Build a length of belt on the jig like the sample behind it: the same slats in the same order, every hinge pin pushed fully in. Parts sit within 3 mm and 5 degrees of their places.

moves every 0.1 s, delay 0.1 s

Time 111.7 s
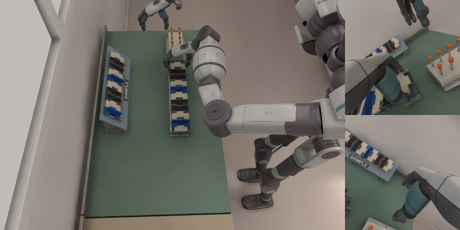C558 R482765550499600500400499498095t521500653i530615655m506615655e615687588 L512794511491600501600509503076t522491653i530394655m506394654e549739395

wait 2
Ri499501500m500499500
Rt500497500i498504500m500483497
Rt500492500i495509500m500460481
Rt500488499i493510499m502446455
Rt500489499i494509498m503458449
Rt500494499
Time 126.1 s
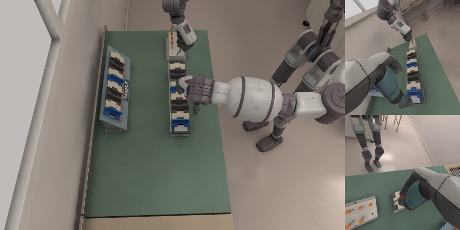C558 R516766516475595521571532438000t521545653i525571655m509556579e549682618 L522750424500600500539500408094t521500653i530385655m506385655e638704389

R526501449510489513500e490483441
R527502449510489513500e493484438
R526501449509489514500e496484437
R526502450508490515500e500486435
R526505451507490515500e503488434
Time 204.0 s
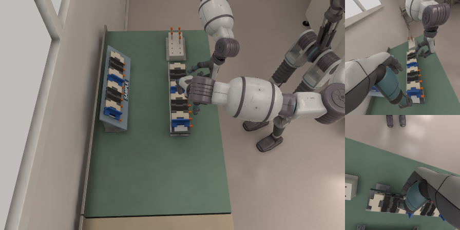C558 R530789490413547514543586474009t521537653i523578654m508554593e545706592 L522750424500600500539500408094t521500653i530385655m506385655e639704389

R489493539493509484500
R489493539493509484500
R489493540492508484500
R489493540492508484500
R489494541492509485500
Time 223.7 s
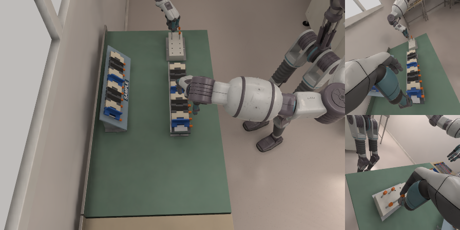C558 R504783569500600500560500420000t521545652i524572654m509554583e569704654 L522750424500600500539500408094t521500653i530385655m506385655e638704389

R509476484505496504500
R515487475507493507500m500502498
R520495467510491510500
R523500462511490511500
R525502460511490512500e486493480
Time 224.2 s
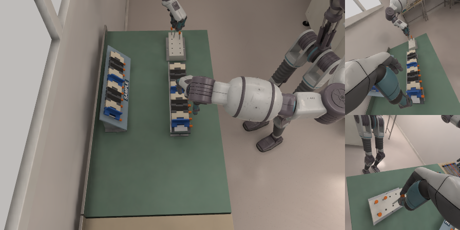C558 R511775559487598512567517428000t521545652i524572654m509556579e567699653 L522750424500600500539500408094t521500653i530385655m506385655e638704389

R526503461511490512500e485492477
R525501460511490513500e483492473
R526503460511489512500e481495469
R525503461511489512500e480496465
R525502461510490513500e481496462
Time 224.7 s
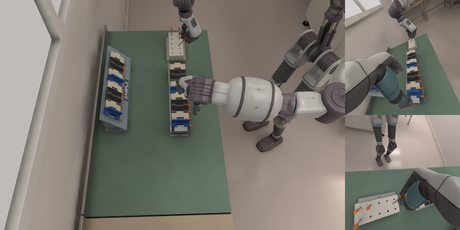C558 R523776539462589526572546448000t521545652i524572654m509556579e558695639 L522751424500600500539500408094t521500653i530385655m506385655e638704389

R525502461509490514500e482496460
R526503462508490514500e482497457
R527504463507490515500e483498455
R526503462506490515500e485499453
R525502462506489516500e487499449
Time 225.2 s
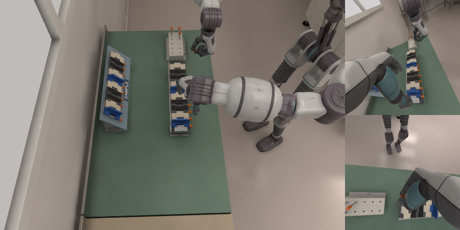C558 R535777519436571529564571469000t521545652i524572654m509556579e549694618 L522751424500600500539500408094t521500653i530385655m506385655e638705389

R525504463506489515500e489500446
R526505464506490515500e491502443
R525505464506490516500e494503440
R524508465505489516500e497505439
R523513467505489516500e500508441
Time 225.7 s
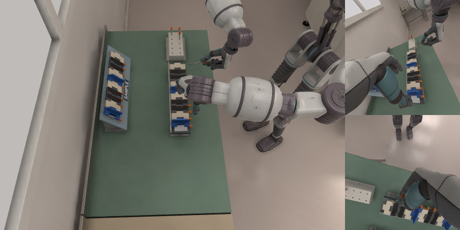C558 R547778500414546521544589488000t521545652i524572654m509556579e544694589 L522750424500600500539500408094t521500653i530385655m506385655e638704389

R521520471504490516500e503513444
R518524473502490517500
R516531477502489516500
R514534480502490515500
R509531483501492513500
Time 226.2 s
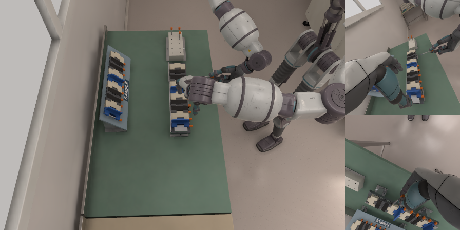C558 R556789485402518506518598499000t521545652i524572654m509556579e546702560 L522750424500600500539500408094t521500653i530385655m506385655e638704389

R505526487500493510500
R501517493500495506500
R499510497500497503500
hold
hold
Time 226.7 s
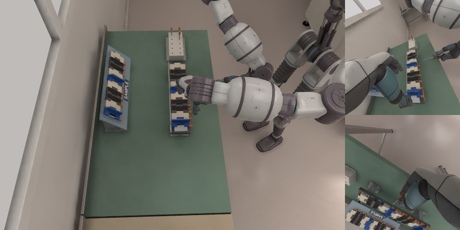C558 R557797479400504497504600500000t521545652i524572654m509556579e550710548 L522750424500600500539500408094t521500653i530385655m506385655e638704389

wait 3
R500500500
hold
hold
R498500500t504513496
R495500499e499507506
R489499498500501501500e499512513
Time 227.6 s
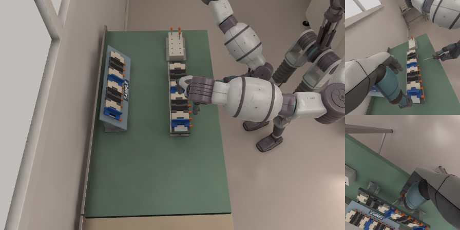C558 R557798479400505497505600500000t522545653i524572654m509556579e550710548 L522750424500600500539500408094t521500653i530385655m506385655e638704389

R484499498e498509512
R482497498
R484499498500500500500
R487499498
R489499499
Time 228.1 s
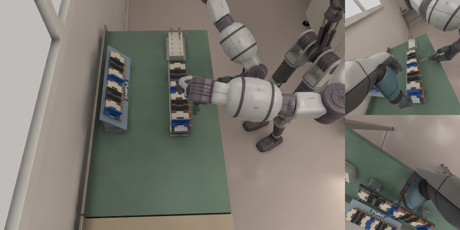C558 R550797479400504498504600500000t522545653i524572654m509556579e549712553 L522750424500600500539500408094t521500653i530385655m506385655e638705389

R492500500
R492500500
R494500500
R496500500
hold
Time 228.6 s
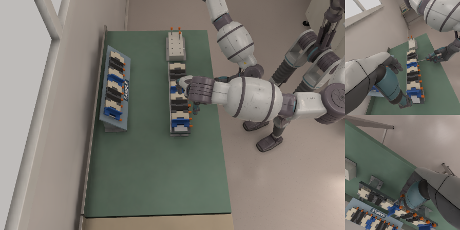C558 R545797478400504498504600500000t522545653i524572654m509556579e549711555 L522750424500600500539500408094t521500653i530385655m506385655e638704389

hold
R500500500
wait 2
R497500500
R493500500
R486500500
R481500500
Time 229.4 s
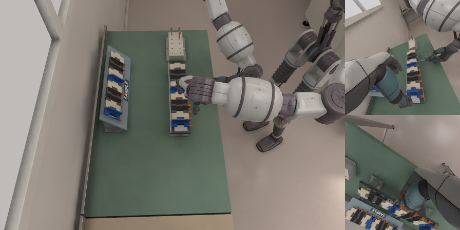C558 R544797478400504498504600500000t522545653i524572654m509556579e548711556 L522750424500600500539500408094t521500653i530385655m506385655e638704389

R477500500
R476500499
R478499499
R483499500500500500500t502510497i502490497
R488500500t501503499i501497499e499495501
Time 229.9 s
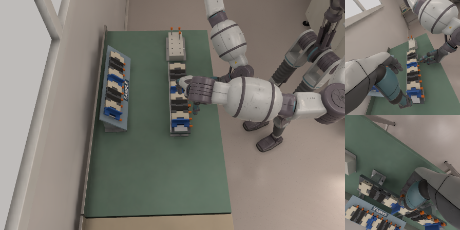C558 R533797478400504498504600500000t522545653i524572654m509556579e547709559 L522750424500600500539500408094t521500653i530385655m506385655e638704389

R493500500t500499500i500501500
R497500500
Rt500499500
R503501500t500499500i499500500
R506500500t500497500i499503500
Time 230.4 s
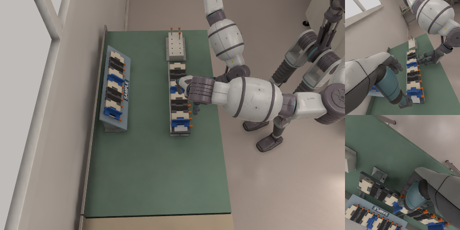C558 R529797478400504499504600500001t522543653i524574655m509556579e547707560 L522750424500600500539500408094t521500653i530385655m506385655e638704389

R511500500t500496500i499504500
R513499500
R513496500
R511491499t500499500m500501504
R507488499t500499500m500501505
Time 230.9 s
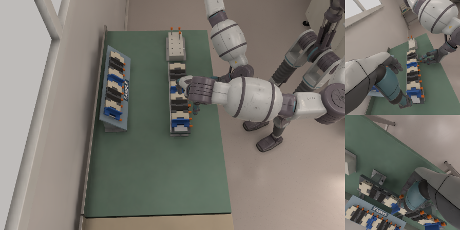C558 R534796478400504498504600500007t522539653i523578655m509556579e547708559 L522750424500600500539500408094t521500653i530385655m506385655e638705389

R503488499m500501505
R497492500m500500502
R492497500m500500502
R488501500m500499502
R486502500
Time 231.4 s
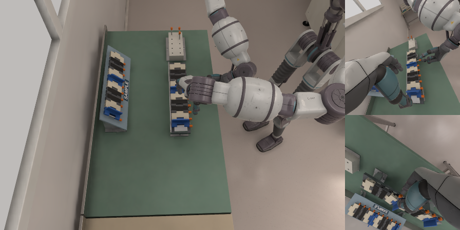C558 R535792478400504499504600500008t522539653i523579655m509557584e547706559 L522750424500600500539500408094t521500653i530385655m506385655e638704389

R488502500
R492501500m500499501
hold
Ri500499499m500499501
Rm500499501
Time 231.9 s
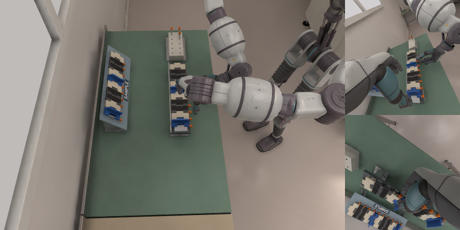C558 R530793478400504499504600500008t522539653i523579655m509555586e547706560 L522750424500600500539500408094t521500653i530385655m506385655e638704389

hold
R499501500
hold
R500500500
Ri500499500
hold
R499500500
R498500500i500498500
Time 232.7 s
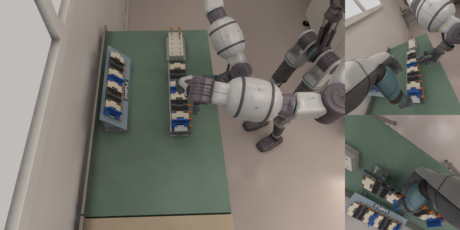C558 R530793478400504499504600500007t522539653i523578654m509554587e547706560 L522750424500600500539500408094t521500653i530385655m506385655e638704389

hold
R498500500
Ri500499500
hold
hold
hold
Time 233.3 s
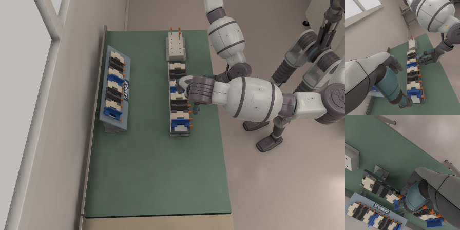C558 R530793478400504499504600500007t522539653i523578655m509554587e547706561 L522750424500600500539500408094t521500653i530385655m506385655e638704389

R498500500
Ri500499500
R498500500
hold
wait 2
R502499500
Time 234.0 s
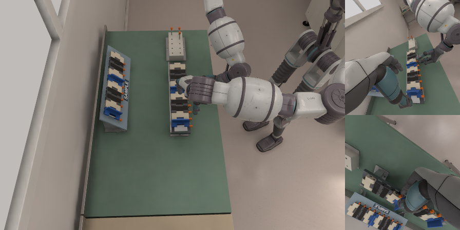C558 R529793478400504499504600500007t522539653i523578655m509554587e547706561 L522750424500600500539500408094t521500653i530385655m506385655e638704389

R505499500
R508499503500501498500i500499500
R510499508500502496500e499497504
R509497515499504493500
R505495520498507490500t500499500i500501500m500500502
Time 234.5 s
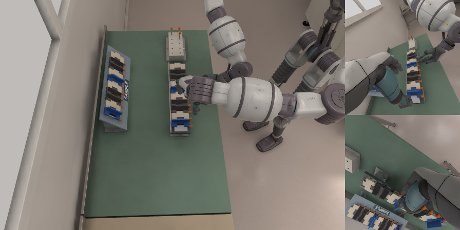C558 R532793479400506500506600500007t522539653i523578655m509554587e546705561 L522750424500600500539500408094t521500653i530385655m506385655e638705389

R499493527498509487500m500500503
R494493532498510484500
R491492534498510483500m500500503
R491493534498510483500m500500503
R491493534497511483500e501490544
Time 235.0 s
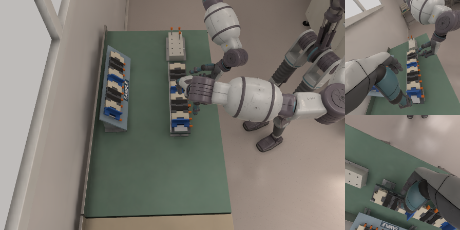C558 R532790494406530514530595494008t521538653i523579655m509554590e544702579 L522750424500600500539500408094t521500653i530385655m506385655e638704389

R490493534496511484500
R490492534496511484500
R490493535495511484500
R489493535494511484500
R489492535494510484500
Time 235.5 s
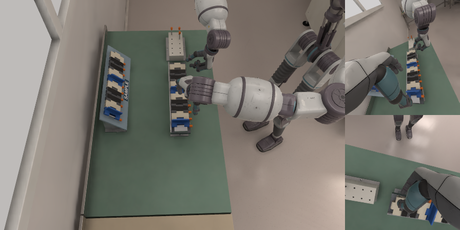C558 R528788512422557527554582480008t521538653i523579655m509554593e546698602 L522751424500600501539500408094t521500653i530385655m506385655e639704389

R490493536493510484500e512496544
R490493536493510485500e513496543
R489493536492511486500e515498542
R490494535491511486500
R489494536491510486500
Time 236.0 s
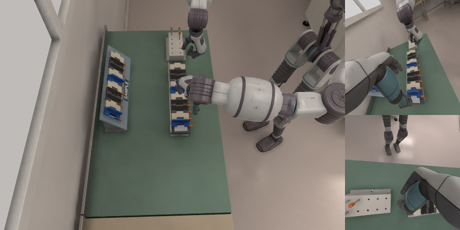C558 R524785528444577530567564463008t521538653i523579655m509554593e552697625 L522750424500600500539500408094t521500653i530385655m506385655e638704389

R490495537491510486500
R490495537490510487500
R490494537489511488500e521500536
R490495537488511488500e522500534
R490495537488510489500e522502531
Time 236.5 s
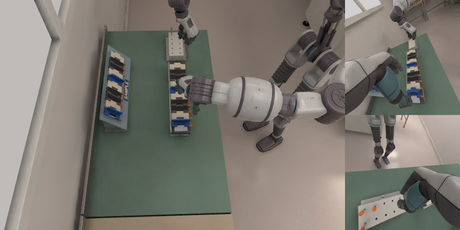C558 R520783549473594522571535438008t521538653i523579655m509554593e562698646 L522750424500600500539500408094t521500653i530385655m506385655e638704389

R490496537488510489500e521503528
R491497536489510489500
R492500530491508491500
R493501523493506493500
R496503514495504495500
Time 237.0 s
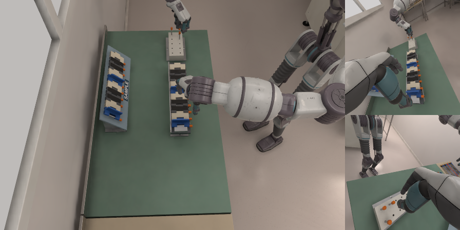C558 R516781566494600505563507422008t521538653i523579655m509554593e572700659 L522750424500600500539500408094t521500653i530385655m506385655e638704389

R498503508
R500502503499501499500
hold
hold
hold
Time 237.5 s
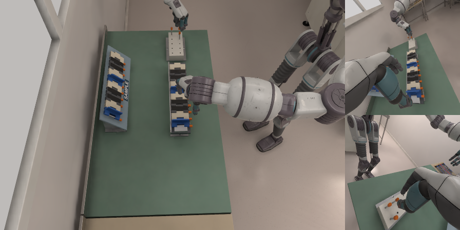C558 R515782570500600500559500420008t521538653i523579655m509554593e574701661 L522750424500600500539500408094t521500653i530385655m506385655e638704389

hold
R500503500
R500507499
R501513499501499499500
R501518499
R501519500
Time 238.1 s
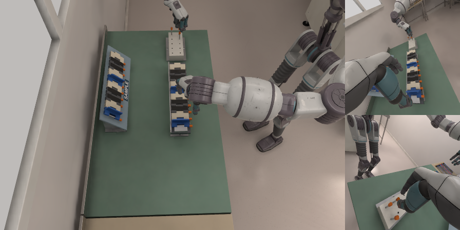C558 R515784570500600500560500420008t521538653i523579655m509554593e574702661 L522750424500600500539500408094t521500653i530385655m506385655e638704389

R501516500t500500501i500498500e498502498
R500510500t500503501i501495500
R500506500t500504500
Rt500506500i501495500
Rt500505500i500495500
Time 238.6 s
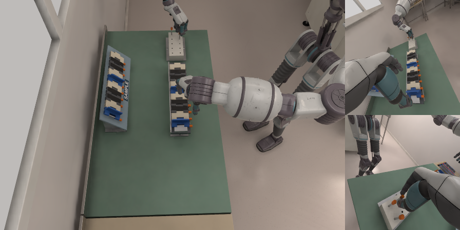C558 R515792570500600501560500420004t522540653i524575655m509554593e572703659 L522750424500600500539500408094t521500653i530385655m506385655e638705389

Rt500504500i500495500
Rt500502499i500497499
Rt501508497i502493497m500500498
Rt501513495i502488495m500499496
Rt501515495i502486495
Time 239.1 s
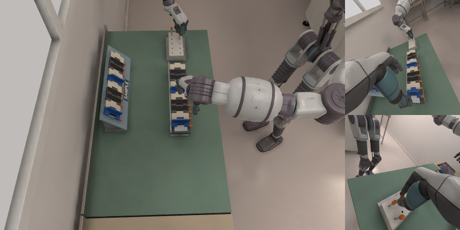C558 R515792570500600501560500420000t521543653i524571655m509554592e572703659 L522750424500600500539500408094t521500653i530385655m506385655e638705389

Rm500500496
Rt502513496m500500496
R500496500m500500496
R500491500m500500496
R500481500
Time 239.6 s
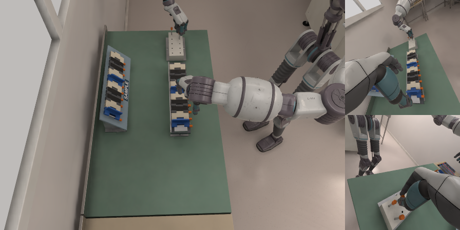C558 R515792570500600501560500420000t521544653i524571655m509553586e573703659 L522750424500600500539500408094t521500653i530385655m506385655e638705389

R500473499m500500496
R501467497501499501500
R503467494502498502500
R507474486505496504500m500501498e497488497
R512483478508494506500e492489491
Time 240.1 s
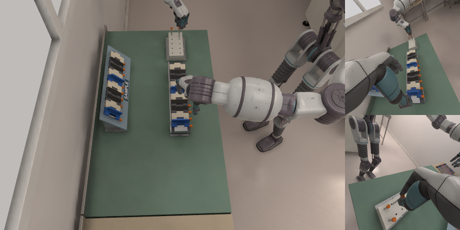C558 R516778569498600502561503421000t521544653i524571655m509554581e574700661 L522750424500600500539500408094t521500653i530385655m506385655e638704389

R516491470510491509500e487491486
R519499466511490510500m500502499
R520501464512489511500
R520499464512489512500
R521500465511490513500
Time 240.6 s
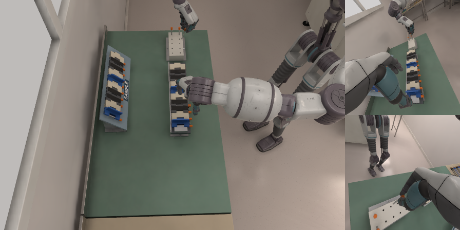C558 R523774555481597518570526434000t521544653i524571655m509556579e567696653 L522751424500600500539500408094t521500653i530385655m506385655e638705389

R521502465510490513500e480494469
R520501466510490513500e480492466
R520500465510489513500e479493462
R521503466509489513500e480497461
R521503467508490514500e481498459
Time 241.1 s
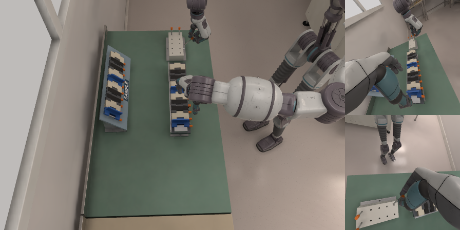C558 R533773537454584529571554455000t521544653i524571655m509556579e557693637 L522750424500600500539500408094t521500653i530385655m506385655e638704389

R520502467507490515500
R520505468507489515500
R520511469507489515500
R519514470506490516500
R518518471504490516500e489508452
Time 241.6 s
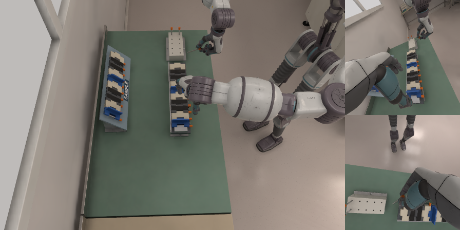C558 R542775521429564528560577476000t521544653i524571655m509556579e548693614 L522750424500600500539500408094t521500653i530385655m506385655e638704389

R518521473503490516500e492510452
R518522473503490517500
R518522473503489517500
R518523474503489516500
R517523474503489516500
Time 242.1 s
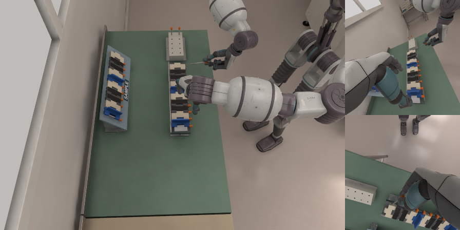C558 R550785505409538517537593490000t521544653i524571655m509556579e544700588 L522750424500600500539500408094t521500653i530385655m506385655e638704389

R515523474503490516500
R514522475503490516500
R510520480503492513500
R506516485502493510500
R501511491501496506500e505505481
